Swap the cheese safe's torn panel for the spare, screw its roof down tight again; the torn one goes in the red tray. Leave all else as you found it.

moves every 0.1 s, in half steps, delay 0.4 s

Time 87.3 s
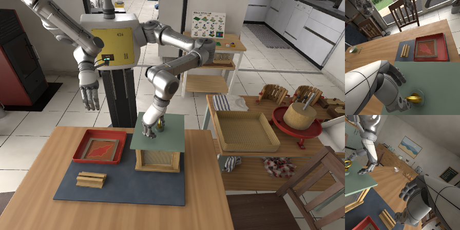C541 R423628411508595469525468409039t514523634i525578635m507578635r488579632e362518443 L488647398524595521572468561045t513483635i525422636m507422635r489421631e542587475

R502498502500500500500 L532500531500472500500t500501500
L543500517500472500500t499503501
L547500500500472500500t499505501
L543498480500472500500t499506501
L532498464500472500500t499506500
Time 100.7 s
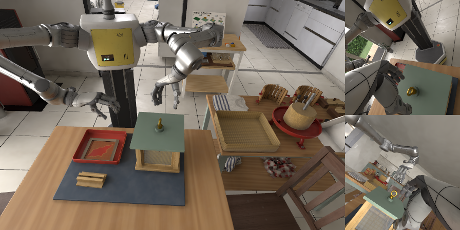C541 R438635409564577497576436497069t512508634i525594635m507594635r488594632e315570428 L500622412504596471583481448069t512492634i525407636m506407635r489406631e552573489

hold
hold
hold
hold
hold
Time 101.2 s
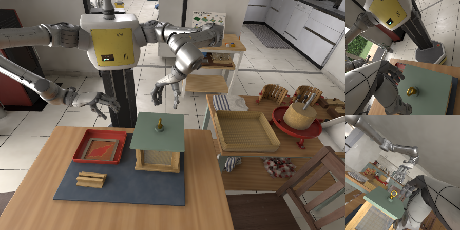C541 R438635409564577497576436497069t512508634i525594635m507594635r488594632e315570428 L500622412504596471583481448069t512492634i525407636m506407635r489406631e552573489

hold
hold
hold
hold
hold
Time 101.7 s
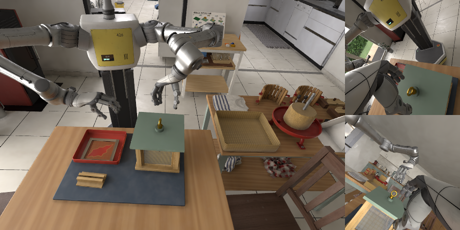C541 R438635409564577497576436497069t512508634i525594635m507594635r488594632e315570428 L500622411504596471583481448069t512492634i525407636m506407635r489406631e552573489

done
